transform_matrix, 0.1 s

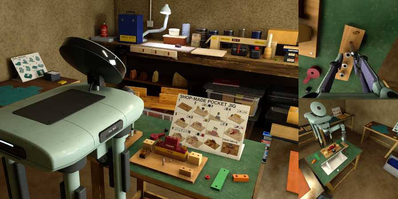R 605 151 903, 0 0 -100, -27 96 0, 29. Base. Camera -629 -658 1691, 82 45 -36, 49 -87 2
matrix: -0.962 -0.273 -0.003 0.605 -0.273 0.962 -0.003 0.151 0.004 -0.002 -1.000 0.903; gripper: 0.029
base: 0.000 0.000 0.000

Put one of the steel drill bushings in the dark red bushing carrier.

matrix: -0.962 -0.273 0.003 0.604 -0.273 0.962 0.003 0.150 -0.003 0.002 -1.000 0.892
